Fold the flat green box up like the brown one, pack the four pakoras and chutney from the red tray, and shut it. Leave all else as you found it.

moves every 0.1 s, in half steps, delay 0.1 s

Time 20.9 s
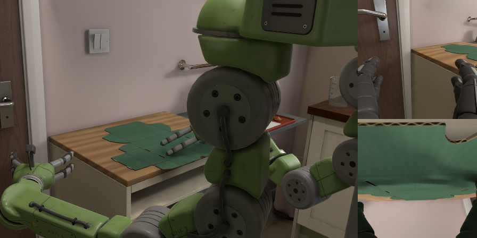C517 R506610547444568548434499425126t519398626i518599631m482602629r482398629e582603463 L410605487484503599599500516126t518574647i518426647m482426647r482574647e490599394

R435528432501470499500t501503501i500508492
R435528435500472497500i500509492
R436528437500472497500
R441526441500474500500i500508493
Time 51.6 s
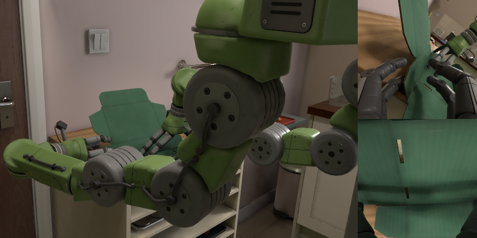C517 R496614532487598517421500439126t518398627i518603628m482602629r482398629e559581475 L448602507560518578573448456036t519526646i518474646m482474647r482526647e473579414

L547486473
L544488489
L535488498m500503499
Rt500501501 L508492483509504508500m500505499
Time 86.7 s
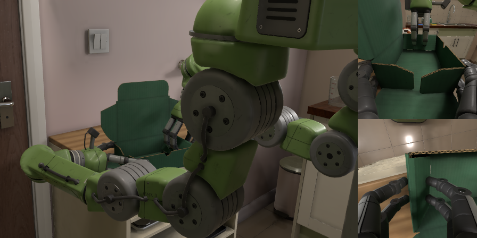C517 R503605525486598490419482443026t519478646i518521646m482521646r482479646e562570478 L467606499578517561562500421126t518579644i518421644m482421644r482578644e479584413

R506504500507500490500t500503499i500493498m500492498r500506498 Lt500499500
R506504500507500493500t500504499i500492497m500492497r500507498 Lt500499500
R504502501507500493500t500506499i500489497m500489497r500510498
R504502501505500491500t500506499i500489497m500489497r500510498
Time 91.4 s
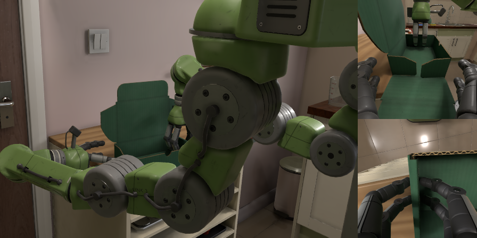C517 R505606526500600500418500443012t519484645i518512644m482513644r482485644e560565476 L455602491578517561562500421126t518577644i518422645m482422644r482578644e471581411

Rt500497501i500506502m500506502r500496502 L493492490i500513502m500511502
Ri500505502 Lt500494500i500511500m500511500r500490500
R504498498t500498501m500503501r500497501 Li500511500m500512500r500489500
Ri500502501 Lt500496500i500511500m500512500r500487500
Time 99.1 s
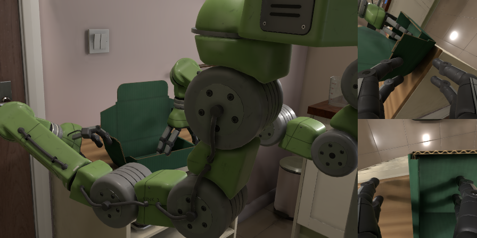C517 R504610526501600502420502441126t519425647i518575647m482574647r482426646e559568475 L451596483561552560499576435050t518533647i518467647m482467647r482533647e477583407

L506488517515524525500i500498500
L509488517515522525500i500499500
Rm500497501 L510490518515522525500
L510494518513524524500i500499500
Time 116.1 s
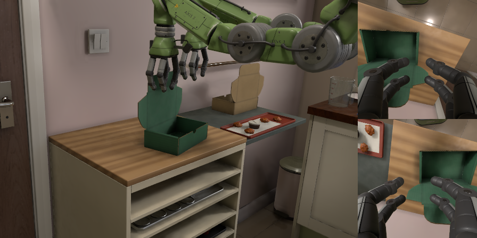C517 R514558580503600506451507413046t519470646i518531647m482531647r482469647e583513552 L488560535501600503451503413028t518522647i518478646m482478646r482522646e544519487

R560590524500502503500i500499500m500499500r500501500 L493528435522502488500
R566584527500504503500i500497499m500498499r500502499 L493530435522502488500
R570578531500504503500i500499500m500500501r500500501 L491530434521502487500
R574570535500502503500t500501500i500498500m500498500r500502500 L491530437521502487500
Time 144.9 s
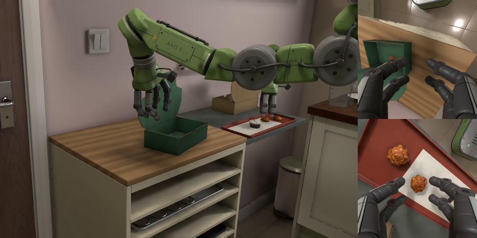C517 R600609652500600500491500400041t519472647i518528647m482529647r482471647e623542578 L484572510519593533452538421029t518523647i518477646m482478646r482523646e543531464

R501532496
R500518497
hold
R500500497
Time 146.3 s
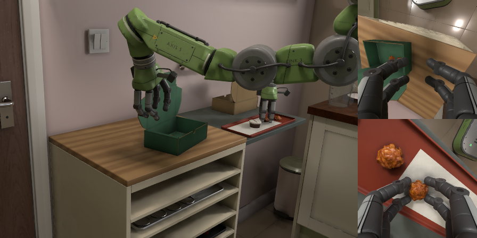C517 R600615651500600500491500400019t519484647i518519647m482519647r482482647e623544578 L484572510519593533452538421029t518523647i518477646m482478646r482523646e543531464

Rt500502499i500497499m500496499r500503499
Rt500505498i500492497m500491497r500509497
Rt500508496i500487495m500486495r500514495
Ri500487495m500486495r500514495
R501496499
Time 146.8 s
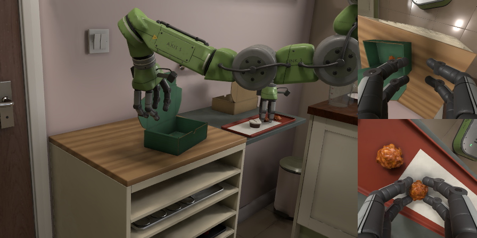C517 R600615651500600500491500400014t519486646i518516646m482517646r482483646e623544578 L484572510519593533452538421029t518523647i518477646m482478646r482523646e543531464

R501484499
R501468499
R501446499i500490496
R503434497
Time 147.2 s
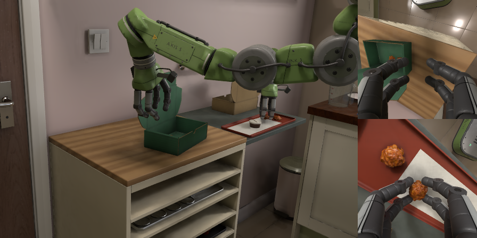C517 R600610651500600500491500400012t519487646i518515646m482516646r482483646e623543578 L484572510519593533452538421029t518523647i518477646m482478646r482523646e543531464

R501454496
R500484497
hold
hold
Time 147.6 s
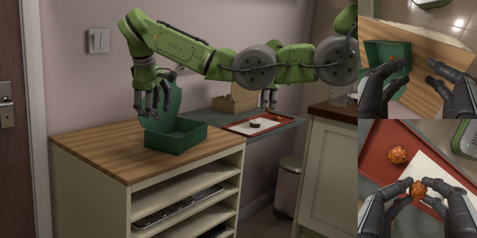C517 R600603651500600500491500400012t519487646i518515646m482516646r482483646e624541577 L484572510519593533452538421029t518523647i518477646m482478646r482523646e543531464

hold
Ri500491497r500513495
R501496496
R500496494
hold
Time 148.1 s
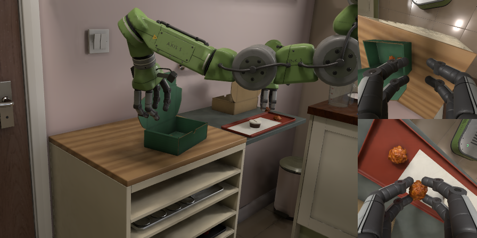C517 R600603651500600500491500400012t519487646i518515646m482516646r482483646e623541577 L484572510519593533452538421029t518523647i518477646m482478646r482523646e543531464

hold
hold
R468484467503504500500
R435470438506508500500
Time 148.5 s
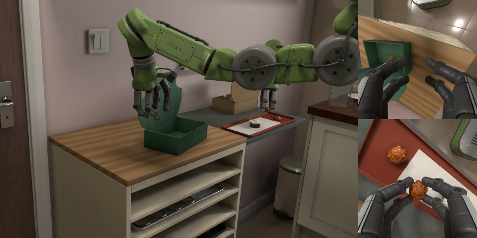C517 R599602650500600500491500400012t519487646i518515646m482516646r482484646e623541577 L484572510519593533452538421029t518523647i518477646m482478646r482523646e543531464

R423464424508510500500
R422464423507510501500
R422470426506510500500
R420472427506510500500
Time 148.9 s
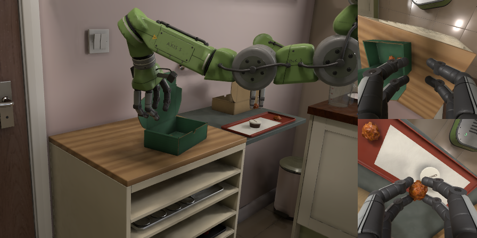C517 R582595635500600506484506402012t519487646i518515646m482516646r482484646e620542565 L484572510519593533452538421029t518523647i518477646m482478646r482523646e543531464

R420476427504510501500
R422480426506510503500t499506498
R422482426507510501500
R420484424507510501500
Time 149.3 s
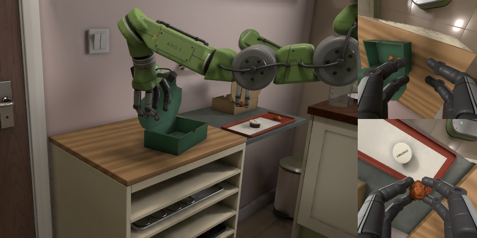C517 R564590620500599512476511404012t519487646i518515646m482516646r482484646e617541557 L484572510519593532452538421029t518523647i518477646m482478646r482523646e543531464

R419492423506510503500m500487495
R420496424506510503500
R420498424504510501500
R420500424504508501500
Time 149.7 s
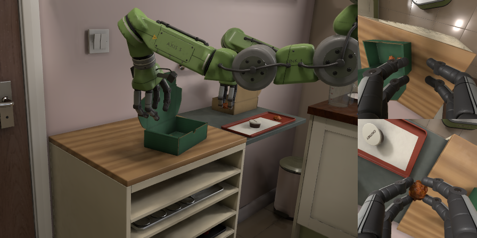C517 R546589603501599517469516406012t518487646i518515646m482516646r482484646e611539552 L484572510519593533452538421029t518523647i518477646m482478646r482523646e543531464

R422500426504506504500
R423498424504506504500
R422498423506508503500
R422500423506508503500
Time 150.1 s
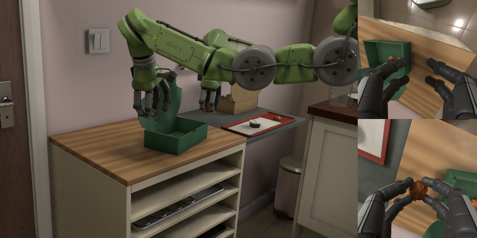C517 R528589587501598521463520409012t518487646i518515646m482516646r482484646e601537548 L484572510519593533452538421029t518523647i518477646m482478646r482523646e543531464

R422502423504508504500
R422502426504508504500
R428502434506508503500
R439502445507508504500
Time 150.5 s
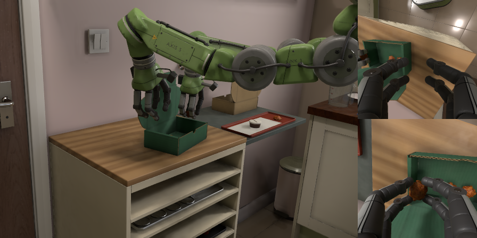C517 R510590571501597525457523413012t518487646i518515646m482516646r482484646e588532543 L484572510519593533452538421029t518523647i518477646m482478646r482523646e543531463

R458506466506508506500
R476516488504508504500
R490546510
R496572524
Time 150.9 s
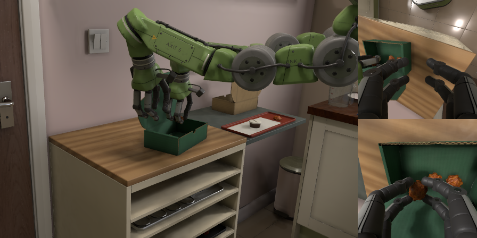C517 R501595565502596529451526417012t518487646i518515646m482516646r482484646e577528540 L484572510519593533452538421029t518523647i518477646m482478646r482523646e543531463

R502564524
R502536516
R504524510
R504518507t500505498i500494498m500490496r500510496
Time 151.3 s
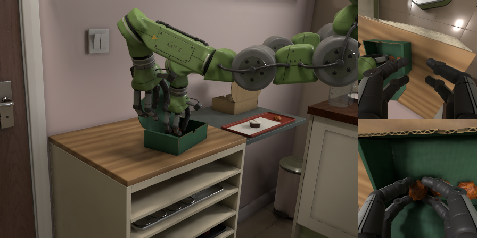C517 R500605569501596529451526417012t518487646i518515646m482516646r482484646e575529541 L484572510519593533453538421029t518523647i518477646m482478646r482523646e543531463

R503510503t500502499i500498499m500497499r500504499
Rt500499500i500501500m500501500r500499500
Rt500498500i500501500m500501500r500499500
Rt500498500i500501500m500501500r500498500
Rt500498500i500502500m500502500r500498500
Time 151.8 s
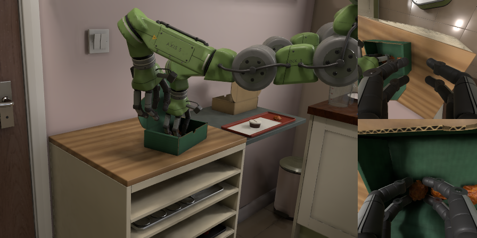C517 R500607570501596529451526417015t519485646i518517646m482518647r482482646e575530542 L484572510519593533452538421029t518523647i518477646m482478646r482523646e543531463

Rt500493500i500506500m500506500r500494500
Rt500491500i500508500m500507500r500493500
Rt500494500i500506500r500496500
Ri500503500r500499500
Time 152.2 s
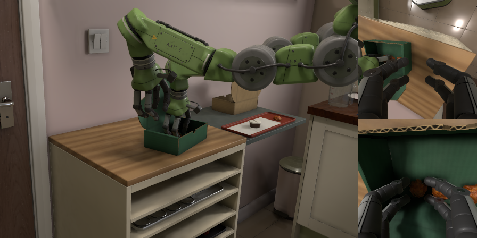C517 R500607570501596529451526417026t519479646i518521646m482522647r482477646e575530542 L484572510519593533452538421029t518523647i518477646m482478646r482523646e543531463

hold
Rm500502500
hold
hold
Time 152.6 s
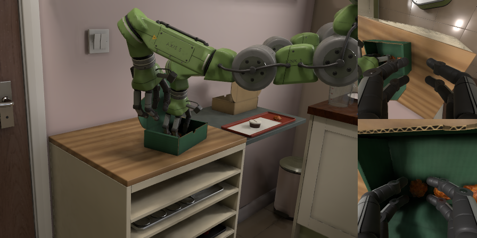C517 R500607570501596529451526417032t519476646i518524646m482525646r482476646e575530542 L484572510519593533452538421029t518523647i518477646m482478646r482523646e543531463

hold
R504498501
R506500503
hold
hold
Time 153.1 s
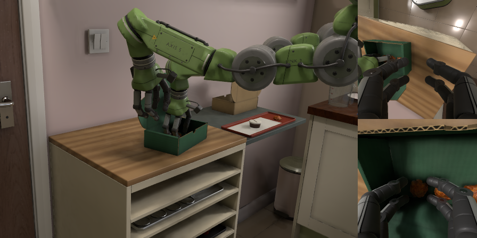C517 R501607570501596529451526417032t519476646i518524646m482525646r482476646e575530542 L484572510519593533452538421029t518523647i518477646m482478646r482523646e543531463

R504476493i500500501m500500501
R505450486e507496493
R505428477m500498500e510492490
R509420476t500499501i500501500m500499500r500499500e508488488
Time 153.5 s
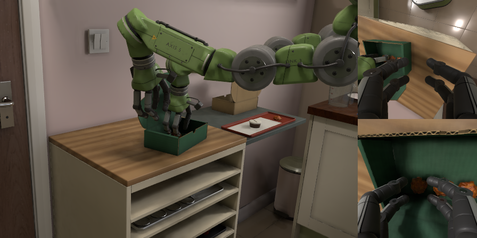C517 R501602568501596529451526416032t519476646i518524647m482526647r482476646e577530541 L484572510519593533453538421029t518523647i518477646m482478646r482523646e543531463

R520442488499504501500e514492497 Le496498502
R534474508496508502500t500498500i500502500m500501500r500498500
R552492530494510503500
R566494549494510503500t500498500i500502500m500502500r500498500
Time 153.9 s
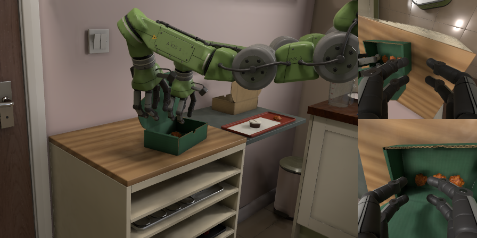C517 R505591566500596528449524417034t519475647i518525647m482525647r482475647e582530540 L484572510519592533452538421029t518523647i518477646m482478646r482523646e543530463

R578494563494510503500
R584494569494508503500t500498500i500502500m500502500r500498500
R587496571494508500500
R585496573494508500500t500498500i500502500m500502500r500498500
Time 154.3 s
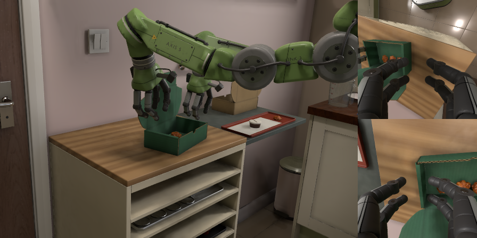C517 R520590578499597524443519420038t519473647i518527647m482527647r482473647e596536544 L484572510519593533452538421029t518523647i518477646m482478646r482523646e543530463

R582498573496508502500
R582498573496508502500t500498500i500502500m500502500r500498500
R582498573497508500500
R584498571497508500500t500498500i500502500m500502500r500498500
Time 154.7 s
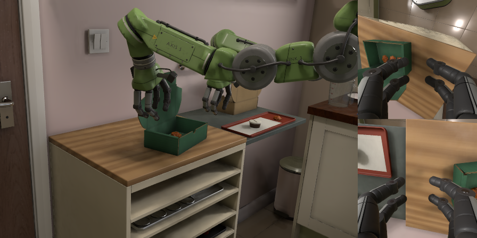C517 R539589594499598520438514423041t519471647i518529647m482529647r482471647e608539548 L484572510519593533453538421029t518523647i518477646m482478646r482523646e543530463

R585498570496508502500
R585498570496508502500
R585500570496510502500
R584500569496510502500
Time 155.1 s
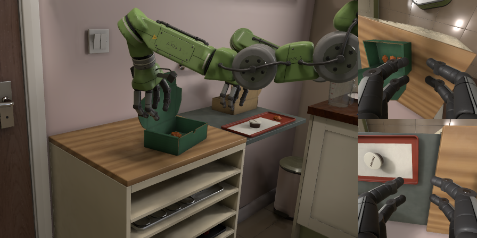C517 R557589610498599516433511426045t519470647i518531647m482530647r482470647e617540551 L484572510519593533452538421029t518523647i518477646m482478646r482523646e543530463

R584502569496510502500
R587504569496510502500
R585504567496510502500e514506532
R585504567496510502500
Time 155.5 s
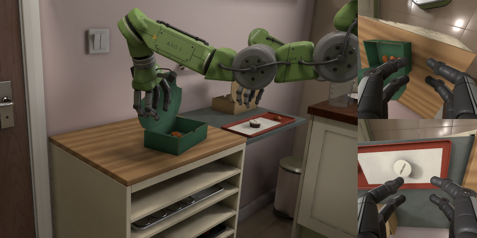C517 R576590625497599512428506431045t519469647i518531647m482531647r482470647e622540555 L484572510519593533452538421029t518523647i518477646m482478646r482523646e543530463

R585506567494508500500
R584506569494508500500
R585508567496510502500
R585510567497510500500
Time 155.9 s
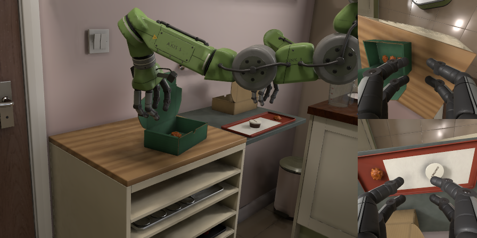C517 R594591640496600507423502436045t519469647i518531647m482531647r482470647e625540564 L484572510519593533452538421029t518523647i518477646m482478646r482523646e543531464

R584510566496510499500
R578508563497510500500
R549504538499506501500
R517500511
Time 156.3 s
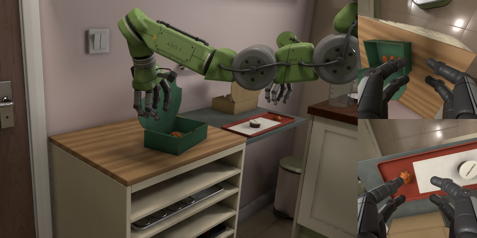C517 R612594654496600504419499442045t519469647i518531647m482531647r482470647e629537576 L484572510519593533452538421029t518523647i518477646m482478646r482523646e543531463

hold
R497498494
R499502499501500499500
R504522510
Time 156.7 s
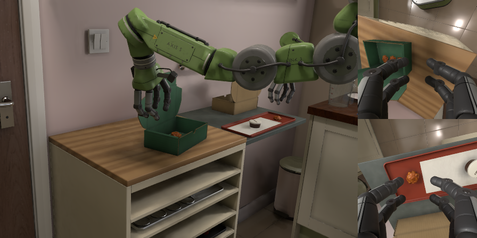C517 R614594656496600504418498442045t519469647i518531647m482531647r482470647e630537578 L484572510519593533452538421029t518523647i518477646m482478646r482523646e543531463

R509544520
R508552521
R506550514
R503544506
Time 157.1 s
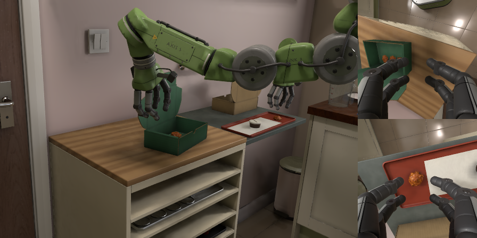C517 R616602660496600503418499442045t519469647i518531647m482531647r482470647e630538581 L484572510519593533452538421029t518523647i518477646m482478646r482523646e543531464

R501538499
R500536494
R501532496
R500520497
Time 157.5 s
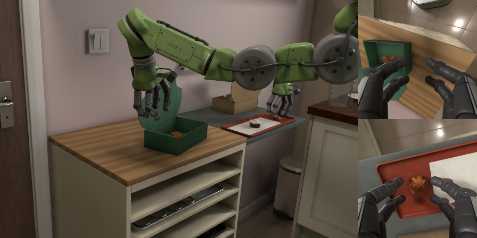C517 R616612661496600503418499442045t519469647i518531647m482531647r482470647e630540582 L484572510519593533452538421029t518523647i518477646m482478646r482523646e543531463

hold
hold
Rt500503500i500497500m500496500r500503500
Rt500505500i500495500m500494500r500505500
Rt500505500r500505500
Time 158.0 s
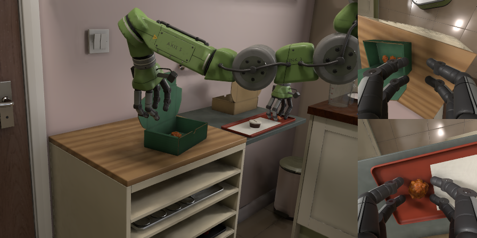C517 R616614661496600504418499442044t519470647i518530647m482530647r482470647e630541582 L484572510519593533452538421029t518523647i518477646m482478646r482523646e543531464

Rt500505500i500495500m500494500r500505500
Rt500505500i500495500m500494500r500505500
Rt500505500i500495500m500494500r500505500
Rt500505500i500495500m500494500r500505500
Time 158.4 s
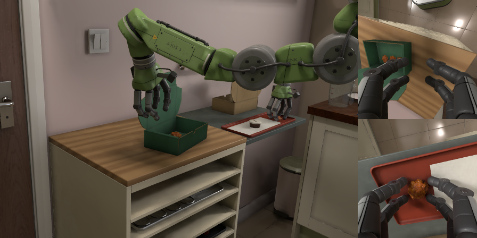C517 R616615661496600504418499442031t519477647i518524647m482522647r482477647e630541582 L484572510519593533452538421029t518523647i518477646m482478646r482523646e543531464

Rt500505500i500495500m500494500r500505500
Rt500505500i500495500m500494500r500505500
Rt500505500i500495500m500494499r500505500
Rt500502500i500495500m500498499r500502500
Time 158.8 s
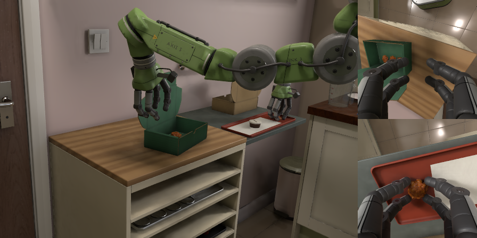C517 R616615661496600504418499442021t519482647i518520647m482516647r482481647e630541582 L484572510519593533452538421029t518523647i518477646m482478646r482523646e543531464

Rt500502499i500496499m500495498r500504499
Rt500506497i500491496m500490496r500509496
Rt500509496i500487494m500485494r500514494
R501496499
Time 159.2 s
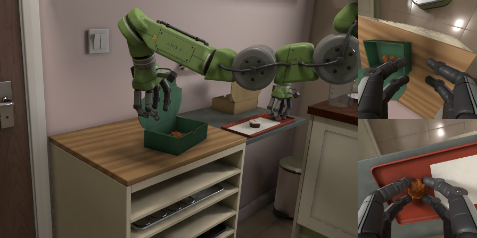C517 R616615660496600504418499442018t519483647i518518647m482515647r482483647e630541582 L484572510519593533452538421029t518523647i518477646m482478646r482523646e543531464

R501482499t500508497i500488496
R501466499i500489496m500488495
R501448496
R500438497
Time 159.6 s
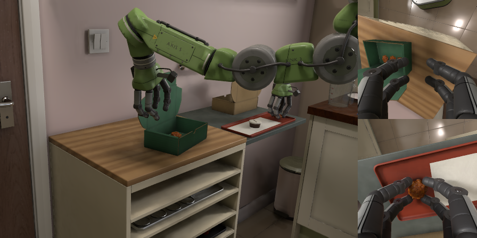C517 R616610661496600504418499443016t519485646i518517646m482513646r482484646e630539581 L484572510519593533452538421029t518523647i518477646m482478646r482523646e543531464

R501456499
hold
hold
hold
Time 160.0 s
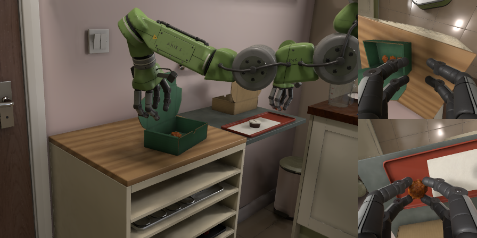C517 R616603660496600504418499442016t519485646i518517646m482513646r482484646e630538582 L484572510519593533452538421029t518523647i518477646m482478646r482523646e543531464

R500498497
hold
R484490479500498500500
R455478452500494500500
